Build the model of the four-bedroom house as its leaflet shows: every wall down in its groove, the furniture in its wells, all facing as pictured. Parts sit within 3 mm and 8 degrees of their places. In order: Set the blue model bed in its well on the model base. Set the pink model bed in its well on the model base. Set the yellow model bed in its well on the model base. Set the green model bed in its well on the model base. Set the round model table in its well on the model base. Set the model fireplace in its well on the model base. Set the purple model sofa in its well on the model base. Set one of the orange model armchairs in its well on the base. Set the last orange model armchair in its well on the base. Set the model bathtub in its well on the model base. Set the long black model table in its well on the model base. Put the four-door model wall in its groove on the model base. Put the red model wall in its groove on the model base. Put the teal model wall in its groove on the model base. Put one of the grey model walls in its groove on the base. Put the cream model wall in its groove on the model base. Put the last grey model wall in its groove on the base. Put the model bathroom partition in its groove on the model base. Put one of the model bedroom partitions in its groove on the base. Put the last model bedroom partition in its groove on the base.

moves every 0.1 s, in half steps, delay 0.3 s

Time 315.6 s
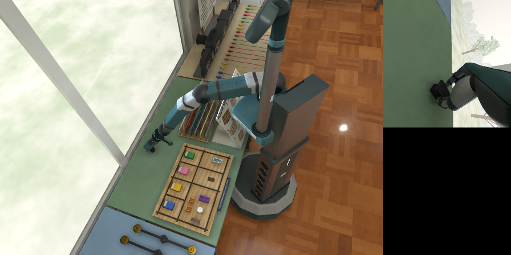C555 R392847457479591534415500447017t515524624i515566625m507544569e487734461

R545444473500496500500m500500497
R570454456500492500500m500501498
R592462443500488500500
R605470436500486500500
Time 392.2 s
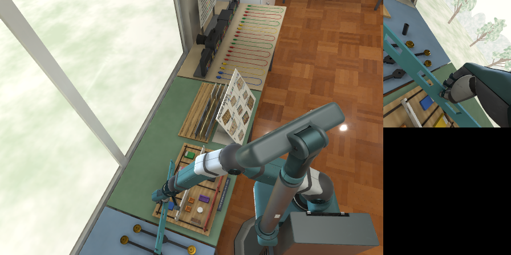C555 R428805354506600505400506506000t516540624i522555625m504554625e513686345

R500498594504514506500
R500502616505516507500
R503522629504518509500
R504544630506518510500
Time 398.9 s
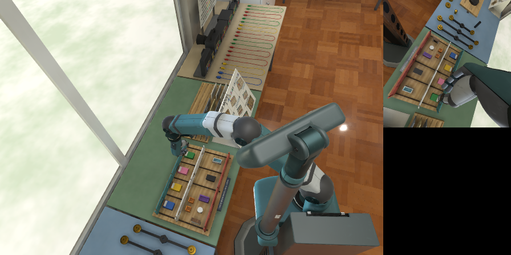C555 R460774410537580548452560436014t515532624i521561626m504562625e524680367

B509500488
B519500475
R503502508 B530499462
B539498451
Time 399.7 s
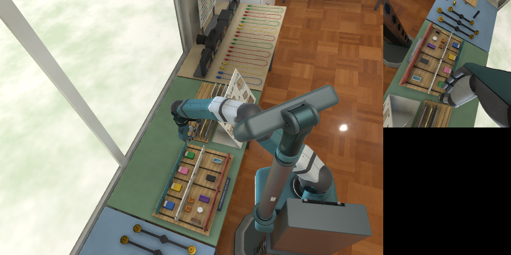C555 R472774434542580543446560442014t515532624i521561626m504562625e531680385

B562496424
B561496424
B559496427
B555496431
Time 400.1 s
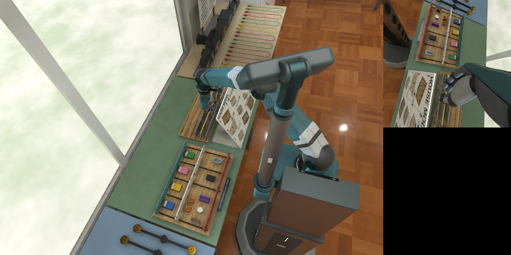C555 R503774479550580533435560454014t515532624i521561626m504562625e550680419

B549497440
B541498450
R497498494 B532498461
R495498495 B523499472
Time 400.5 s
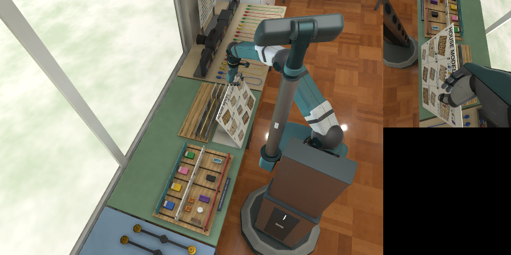C555 R544774518556580521426560470014t515532624i521561626m504562625e576680448

B513499486
R495500497 B505499498
B503499507
B506500515
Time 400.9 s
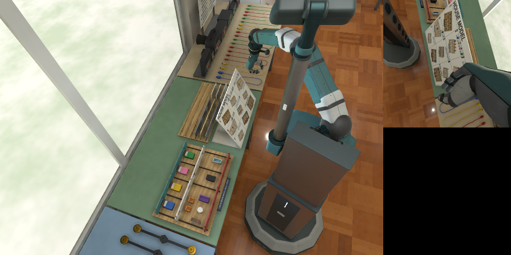C555 R571774536559580514423560479014t515532624i521561626m504562625e595680463

R502500502 B510500523
R500500502 B515500531
B518500539
B522500547
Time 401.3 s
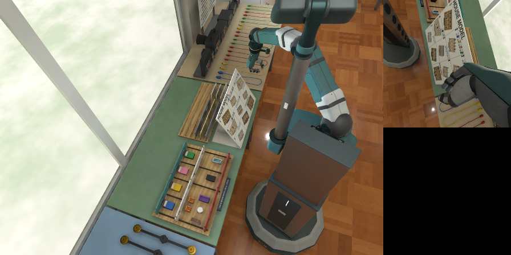C555 R570774536558580515423560478014t515532624i521561626m504562625e595680464

B525501555
R500500500 B528501562
B530502567
B533502572
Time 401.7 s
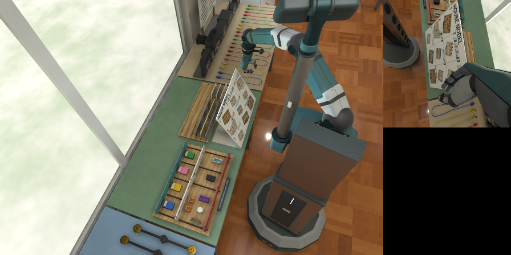C555 R559774537557580521426560470014t515532624i521561626m504562625e592680468

B535502577
R500500500 B537503581
B538503584
B540503585
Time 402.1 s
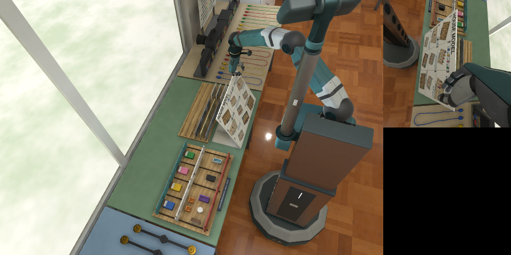C555 R540774535552580531433560457014t515532624i521561626m504562625e585680472

B540503585
B540504587
B540504587
B541504585
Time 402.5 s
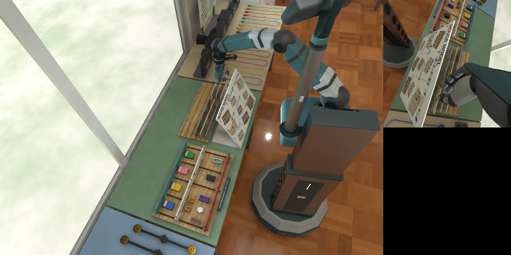C555 R517774526543580543445560442014t515532624i521561626m504562625e576680477

B540504582
B538503579
B536503575
B535503572
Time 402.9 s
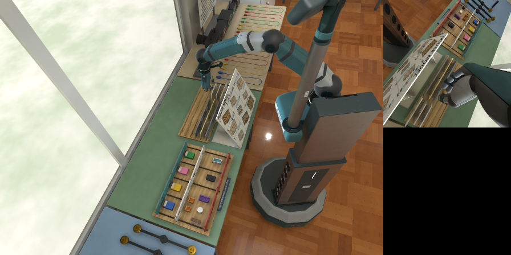C555 R496774511530580552462560430014t515532624i521561626m504562625e565680478

B533503567
B530503561
R501500502 B527502555
B524502548
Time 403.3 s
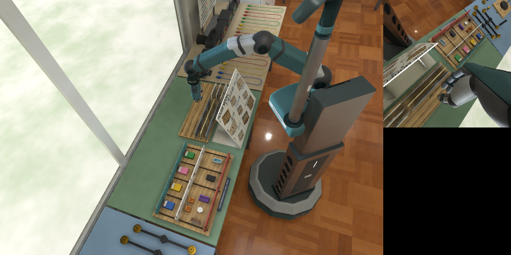C555 R480774494517580558479560423014t515532624i521561626m504562625e555680478

B521502542
B517502535
B513501527
R501498502 B510501520
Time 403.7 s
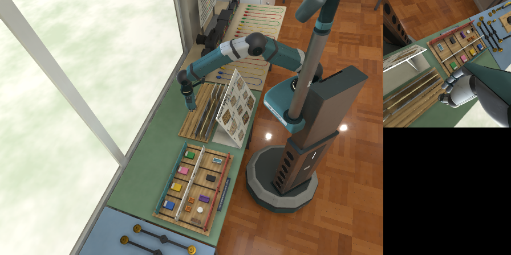C555 R471774479507580560492560421014t515532624i521561626m504562625e547680476

B506501514
hold
R501500502
hold
